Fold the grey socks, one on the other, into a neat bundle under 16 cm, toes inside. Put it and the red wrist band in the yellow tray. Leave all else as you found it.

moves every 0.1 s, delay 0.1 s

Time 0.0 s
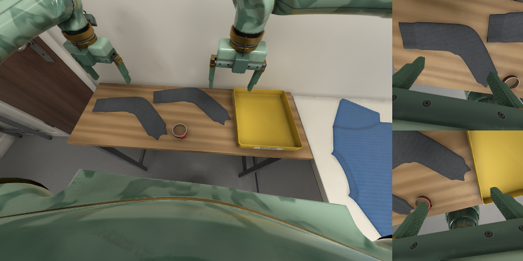C563 R527577330500600500599500489110e591513298 L424585344500600499599500490110e380542289

hold
B500503502
B501512506
L499500499 B502523511
B503534517
R496499500 B503543522
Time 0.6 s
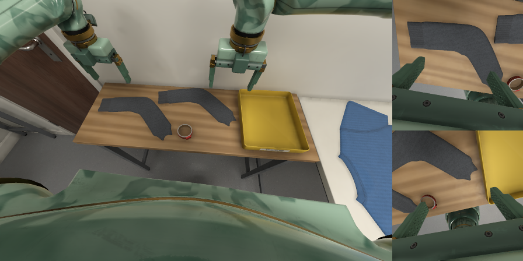C563 R526577330500600500599500489110e592513297 L424585344500600499599500490110e381542289

R499499499 B503551526
B504555527
B504556528
B504554528
B503550525
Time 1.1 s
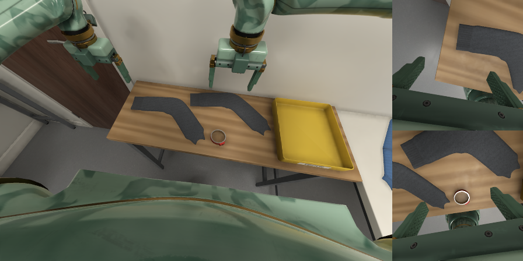C563 R527577330500600500599500489110e595513296 L424585344500600499599500490110e384542289

B503543521
L502498499 B502534517
B502523513
B501512507
hold
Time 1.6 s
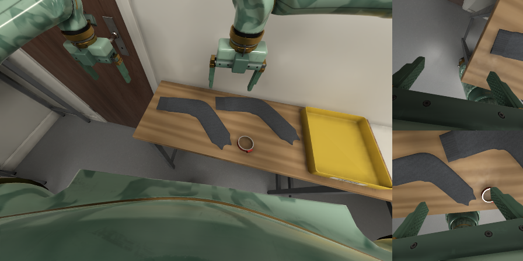C563 R527577330500600500599500489110e592513297 L424585344500600499599500490110e382542289

hold
hold
hold
hold
hold
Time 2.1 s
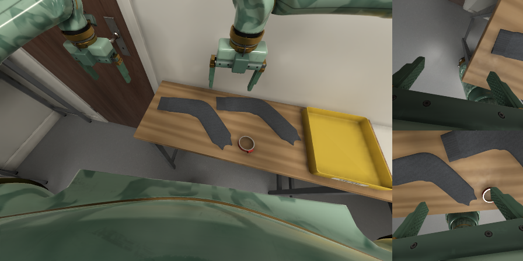C563 R527577330500600500599500489110e591513298 L424585344500600499599500490110e380542289

hold
R505502498500502500500 L508501500
R511505496500504500491 L517504500500500500491
R520510494500507500500 L531507501500499500500
R528513493500511500492 L542509502500499500492
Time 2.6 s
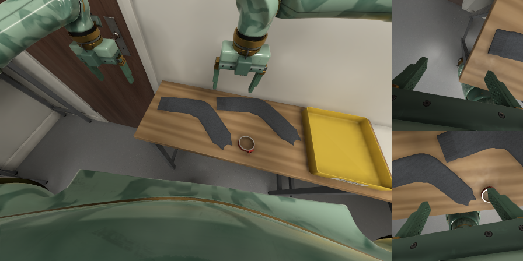C563 R530578329500600500599500485101e593514297 L429586344500600499599500490101e381542290

R532515491500513500500 L550511502500499500500
R533516491500513500493 L552512502501499500493
R533516490500512500500 L552512502501499500500
R534516490500513500492 L552511502500499500492
R534516490500513500500 L553512502500499499500e540511522
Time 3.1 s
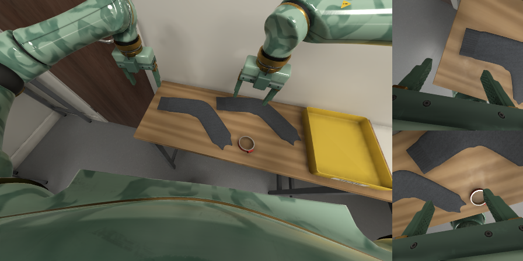C563 R546587325500600500593500464079e607519290 L455592346499600499600501492078e395546303

R534516490500513500493 L552512502501499499493
R533516490500513500500 L552512502
R533516491500513499493 L552512502500499500493
R534516490499513499500 L552512502
R534516490500513500492 L553512503501499500492
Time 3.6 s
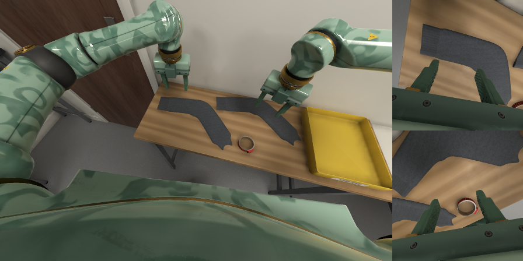C563 R564595321500600500582500442064e620524279 L483599348499600499600501494064e417550314

R534516490500513500500 L553512503501499499500e549510505
R534517490500513500493 L553512502501499499493e551510502
R533516491500513500500 L552513502e552508498
R533516491500513499491 L552513502501499500491
R532515491500512499500 L550511502
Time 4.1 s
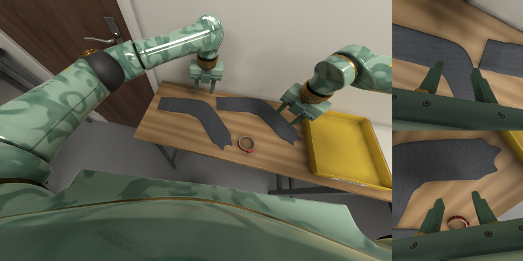C563 R582604317499600500565500424041e629530266 L510606350499600499600501495040e444553316

R530514491500511500500 L545510502501499499500
R523511494500509500500 L534508502
R515507495500506500500 L523506501
R506503498 L511503501
R501500499 L503500501
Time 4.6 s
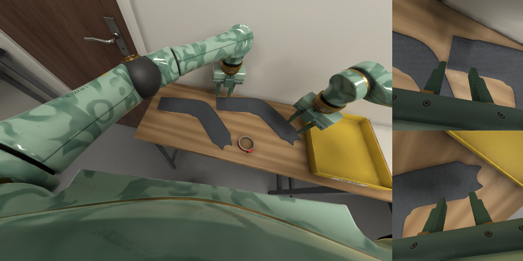C563 R594611313499600500553500415040e634533257 L529611351500600500600500497040e468553312

hold
hold
hold
hold
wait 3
R503510501500501500500 L503511500
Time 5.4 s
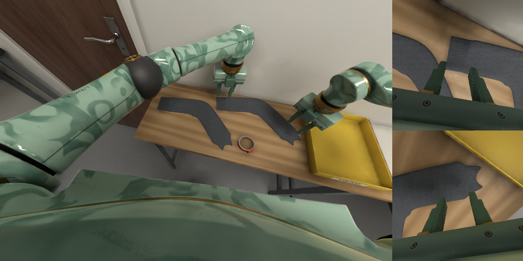C563 R594611313500600500553500415040e634533257 L529611351500600500600500497040e469553311

R507522502500502500500 L506523500
R509529503500502500500 L508530499
R508529503500502500500 L507529500
R504525501 L504526499
R501521499 L501521500
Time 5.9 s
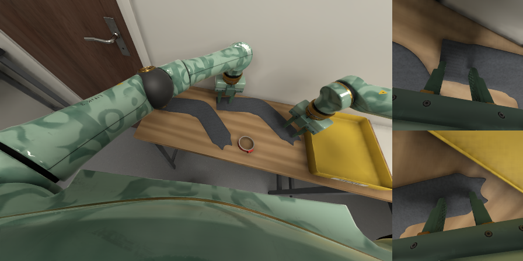C563 R598623315499600499550500413040e633537259 L532623351500600500600500497040e475557307

R500512500 L500512500
hold
hold
R499505501500500500490 L502504500499500500490
R498502502500500500490 L504502500499500500490
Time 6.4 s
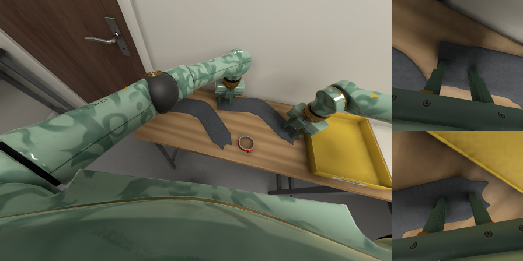C563 R598625316500600500550500413038e633539261 L533626352500600501600500497040e479558306

R498501504500500500490 L506502500500500500490
R497501505500500500490 L506502499500500500490
R497502505500500500490 L506502499500500500490
R497502505500500500490 L506502499500500500490
R498501505500500500495 L506502498500500499491
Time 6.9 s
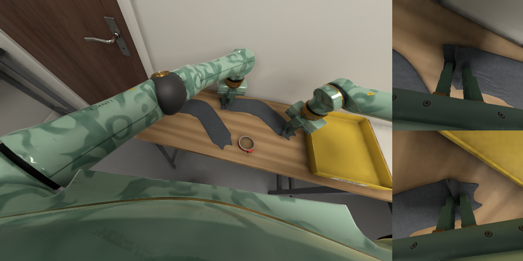C563 R597625318500600500550500413010e632539262 L535626352499600500600501496011e484556303

R498502505500500500495 L505502498500500499495e502495500
L502502499500500500495e501495501
Le501498500
hold
L500502500
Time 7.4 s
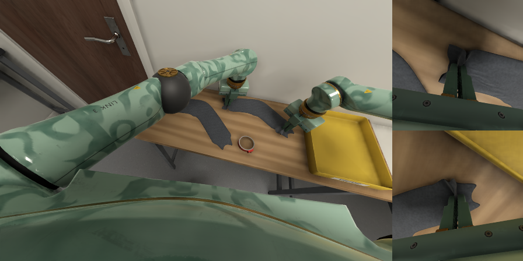C563 R596625319500600500550500413004e631539264 L536626351500600501600500496003e486554302

L500502500500500499490
hold
hold
hold
R500490500 L501490501
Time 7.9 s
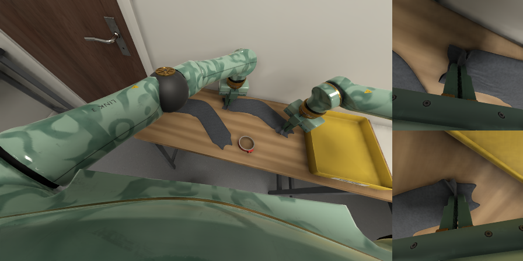C563 R596625319500600501550500413004e631539264 L537626351500600501600500496003e485554303

R500476500 L501477501499499501500
R499461501 L499462501
R496453500 L496453499500500500500
R486453501 L485452501
R474459502e494481511 L474458503499501500500
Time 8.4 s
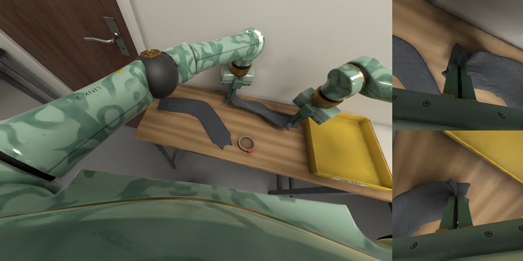C563 R595608319500600501550501413004e632534261 L536609352500600501600500497003e479548308

R460473503499501500500 L462473506499501500500
R453486504 L455487507499502500500
R448496504 L450496507e448497514
R448500504500501500500 L449500507499502500500
R448501504 L449501507
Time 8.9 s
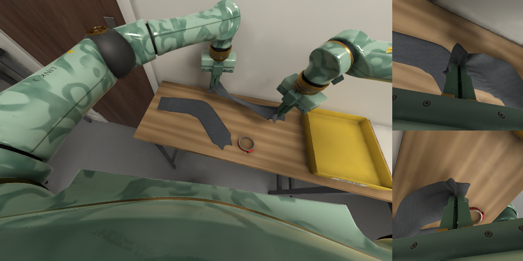C563 R570599321500600500548500413004e624528275 L512600355500600501600500494003e450543318

R447501504500501501500 L449501507500502500500
R448500504500501501500 L450501507
R449500503 L450502507499502501500
R449501503500501500500 L451501507
R451501504 L453501507500501500500
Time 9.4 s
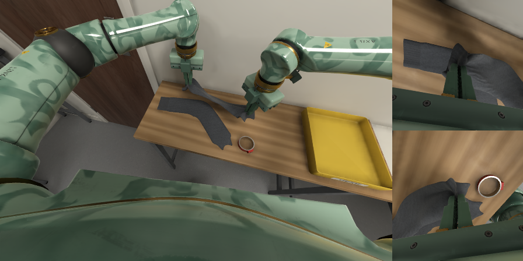C563 R545599322500600500547500412004e611529289 L489601358500600500600500491003e431544318

R461501503501501500500 L462501506500501500500
R473500501501501501500 L474500504
R487500500 L488499501
hold
hold
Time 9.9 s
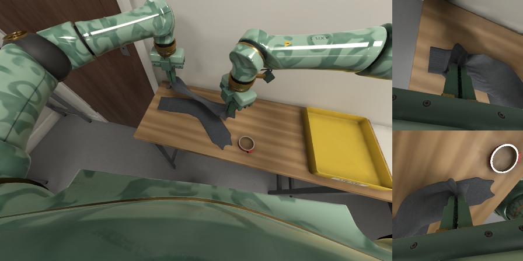C563 R530600323500600500546500411004e597531298 L474601360500600500599500490003e418544315

L500500500
hold
hold
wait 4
R501501499499500499500 L500501499500501501500
R499510497494500497500 L498509497501501507500
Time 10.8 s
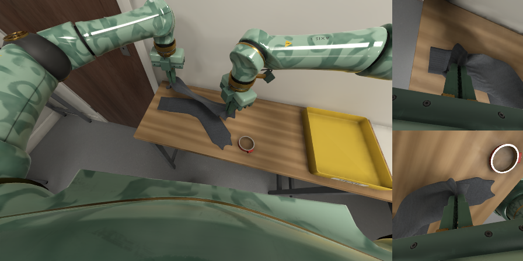C563 R530600323500600500546500411004e597531298 L474601360500600500599500490003e418544315

R497519494488500494500 L496519495502500513500
R493526490486500493500 L493526491502500515500
R490527486488500494500 L490527486502500514500
R486527480490500495500 L486527480502500512500
R485526479492500496500 L486526478501500509500
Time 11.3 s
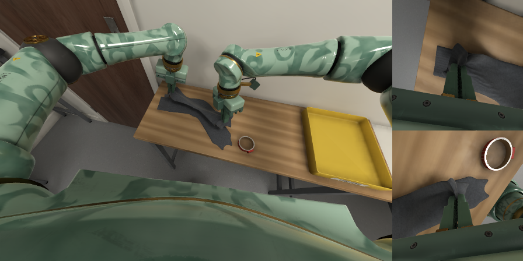C563 R527611318510598481544478413004e587536302 L471612355478598503597522490003e422546316

R488524486497500499500 L491525484500500503500
R493522495504500502500 L498522491499500496500
R497517500511500505500 L502516497498500489500
R499512501515500507500 L503511498498500484500
R499508500515500508500 L501508499499500483500
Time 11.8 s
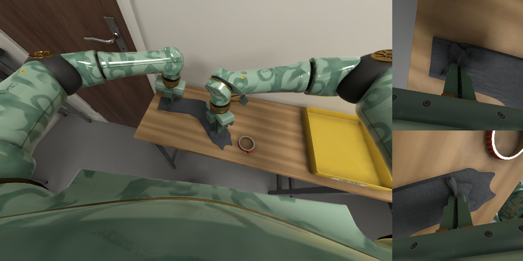C563 R523622314508599485545483412004e583544302 L468623349483599501598517489003e418553313

R499506499512500507510 L499506500499500486510
R501503497507500504500 L496504501499500491500
R503501495503500501511 L494502501499500496517
R504501493 L493502500
R504501493500500500511 L492502500500500501511
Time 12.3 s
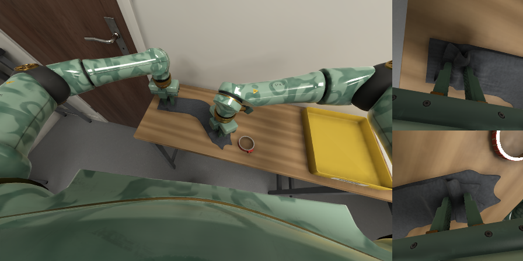C563 R523624313500600501546501411024e590546300 L467625350501600500599499489023e409557309

R504501493 L491502500
R503501492499500500510 L491502501500500501510
R503501492 L492501501
R503499494 L493499500
R503488496 L494488500
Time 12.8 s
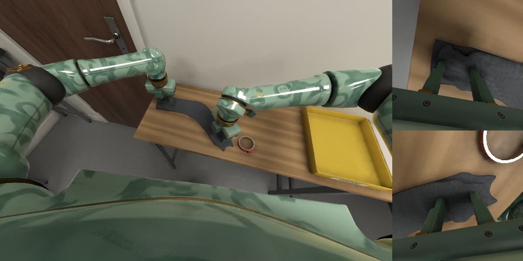C563 R525624309499600500546501411044e593546299 L463625350500600500599500489043e407557307

R501475500500500499508 L494475500500500500506
R497469507 L485466502500500497500
R493473512500500500508 L473466503499500495504
R492482514 L468474503499500495500
R493490513 L471484503499500495500
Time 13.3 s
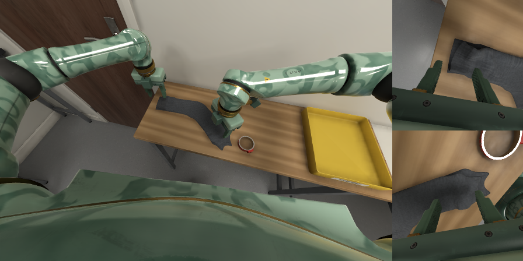C563 R524612312500600501546501411060e593539299 L455612351505600500599495490053e399550305

R497495508 L483492502
R499498502
hold
L500500499
R500502500
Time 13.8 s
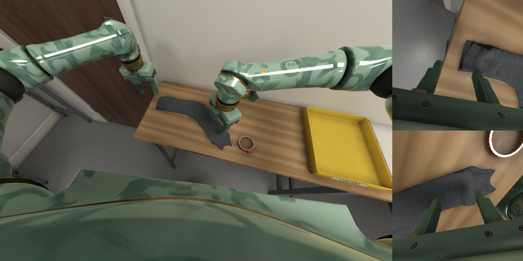C563 R522611315500600500546500411060e591537300 L449609352508600499599492489053e393548301

R499512499500498500500
R499523498500496500500
R499528498500496500500
R500527499500498500494
R499519500500499500500 L500499500
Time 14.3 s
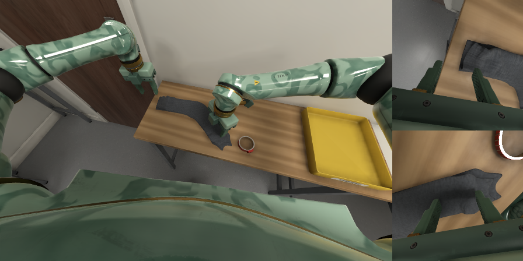C563 R522620315500600500550500413058e590542300 L449609352508600499599492490053e393548301

R499511502500500500489
R498505504
R497502504500500500490
R497502505
R497502506500500500490
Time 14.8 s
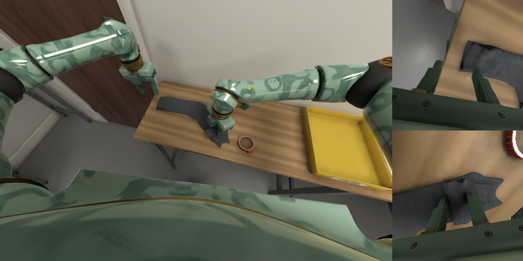C563 R521624316500600500550500413034e588545301 L449609352508600499599492490053e393548301

R497502506501500500490
R497502505501500500490
R497502505500500500490
R497502506500500500493
R498502506500500500493
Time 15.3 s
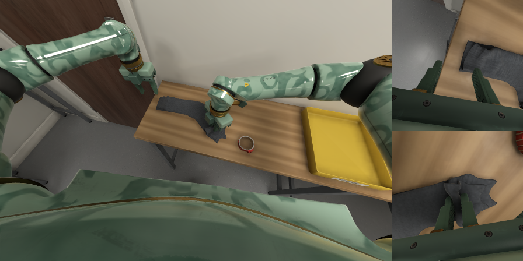C563 R519624319500600500550500413007e586545302 L449609352508600499599492490053e393548301

R498502505
hold
hold
hold
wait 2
R496490504500496500500
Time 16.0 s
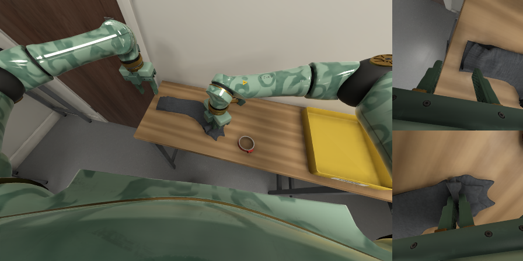C563 R518624321500600500550500413007e584545302 L449609352508600499599492490053e393548301

R491477509500491500500
R485468514500488500500
R482466517500486500500
R480473519500483500500
R479483520500482500500
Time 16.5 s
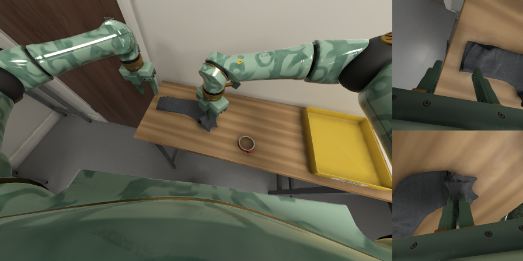C563 R512612327500600500565500424007e579538304 L449609352508600499599492490053e393548301

R477491522500481500500
R476497523501481500500
R476504523501481500500
R477510522500482500500
R479518519500484500500
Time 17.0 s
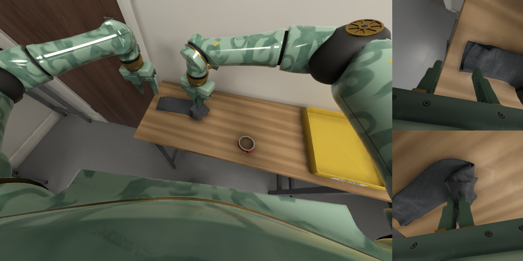C563 R499610338500600500587500451007e563535306 L449609352508600499599492490053e393548301

R482524517501486500500
R486525513501489501500
R489521511501492501511
R494512506501495500500
hold
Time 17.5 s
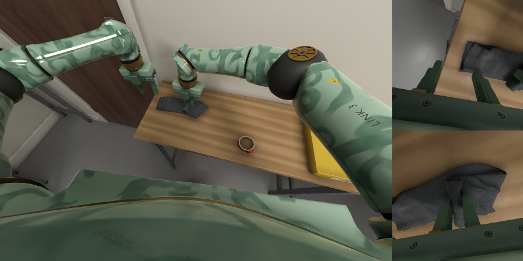C563 R491620346500600499595500469018e547544304 L449609352508600499599492490053e393548301

R500501500
R500500500500500500514
hold
R500497499
R500484499
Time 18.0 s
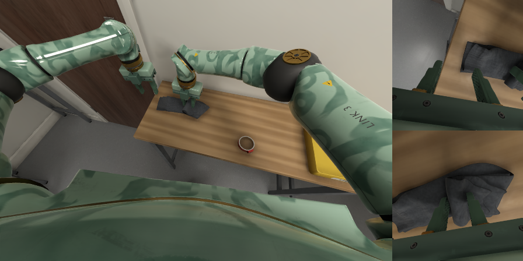C563 R491621346500600500596500471032e546544304 L449609352508600499599492490053e393548301

R503471498500500500506
R513466490
R525470481500501500509e544478505
R537482472
R543494467500500500509
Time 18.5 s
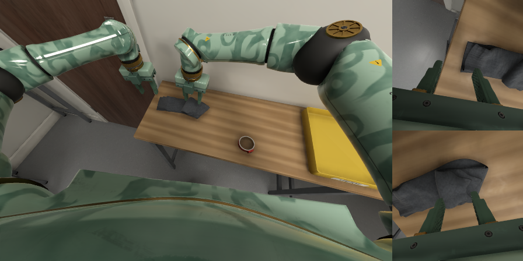C563 R498607341500600500595500470047e556535306 L449609352508600499599492490053e393548301

R545501465
R544502465499500500508
R545503464
R546502464499500500509
R545502465
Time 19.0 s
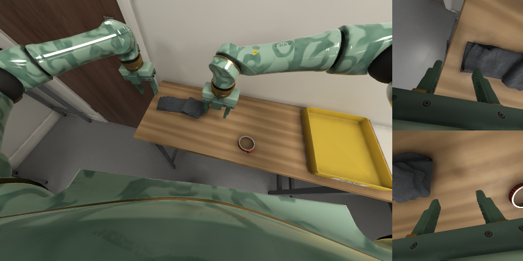C563 R521607323500600501596501470072e585531303 L449609352508600499599492490053e393548301

R545502464499500500508
R545503464
R543502466499500499504
R534502473
R525501480
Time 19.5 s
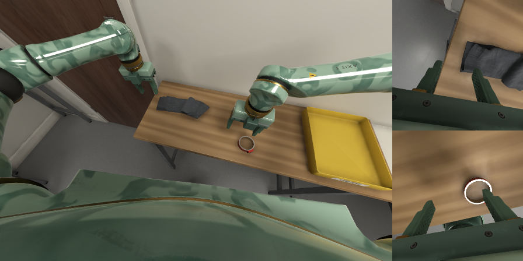C563 R544608307499600501596501471085e608529290 L449609352508600499599492490053e393548301

R513501490
hold
R500500499
hold
R501501499 L502501499
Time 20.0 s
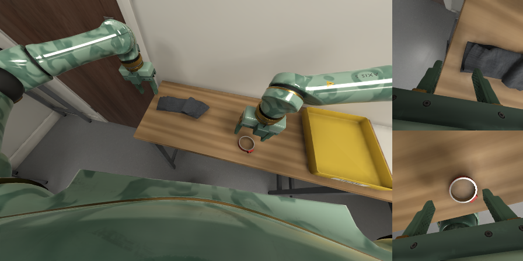C563 R549609303500600500596500471085e614528285 L449609352508600499599492490053e393548301

R502512497 L509509497
R504524494 L516519496
R503530494 L519527495500501500500
R502529496500500500496 L519530495
R500521498 L513528496
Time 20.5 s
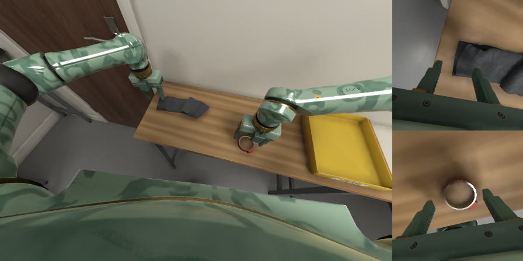C563 R550619301500600500596500470085e614533286 L455617350508600499599492489053e397552303

R500513499500500500487 L506524498500500500491
R500505500 L503513499500500499500
R500501500500500500492 L504504499500500498484
L505500499500500497500
R500499500500500500494 L506500499500500497490
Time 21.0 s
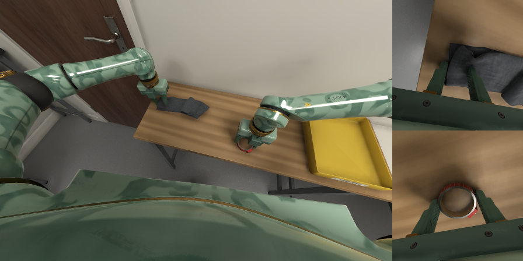C563 R550624301500600500596500470064e613537286 L459625350510600499599490489035e400557303

L506500499500500497500
L505500499500500496490
L505500499499500495490
R500499500501500500496 L505500498499500493492
R500498500 L506500498498500489500
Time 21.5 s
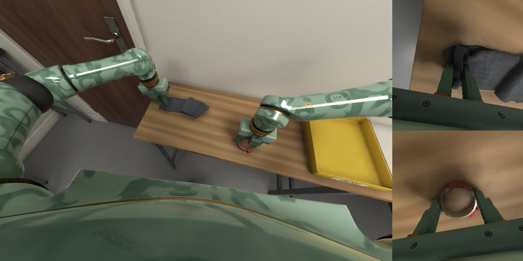C563 R550623301500600500596500470061e614537286 L462625349517598498598483489008e400558302

R500494499 L505500499498501487500
R500480499 L503500499499500488500
R503466498 L502500500499500491500
R510458494 L502500499
R518456490499500500500
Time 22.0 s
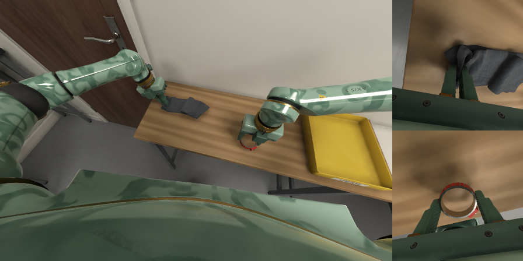C563 R551614301500600501596500471060e616533285 L463625349535594496593465489007e396561299

R521463489
R519472489
R511486493
R504495498
hold
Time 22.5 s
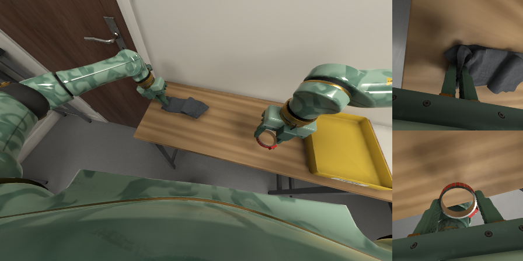C563 R559599296500600500596500470060e624523273 L463625349535594496593465489007e396561299

R500500500
R502500499 L501498499
R511499497 L506488498501501502500
R522498494 L511475497501502505500
R531497491 L518464495501503507500
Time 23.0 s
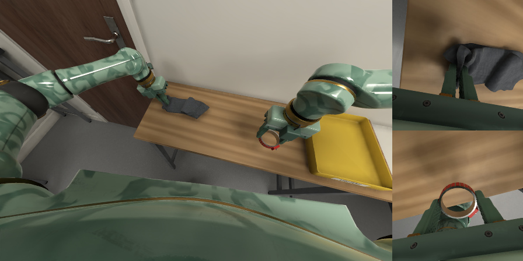C563 R562599296500600500596500471060e626523271 L465622348533594496593466488007e397560299

R534497490 L523461494502504509500
R535497490 L528469493503505513500
R535497491 L533479491503506516500
R532497492 L538489490504507518500
R527498493 L540496490505507518500
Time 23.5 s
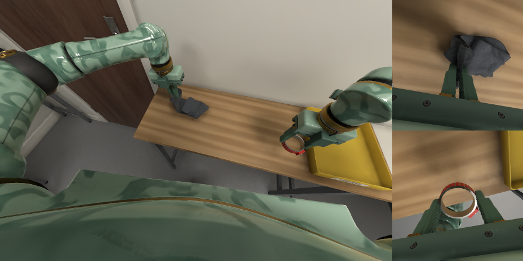C563 R580598291499600500596501471060e636526251 L479607345512599498597488479007e408550310

R516498496 L538505490505506517500
R505499498 L534512491504505515500
L529520493504504513500
L525523494504504511497
L519521495503503508500
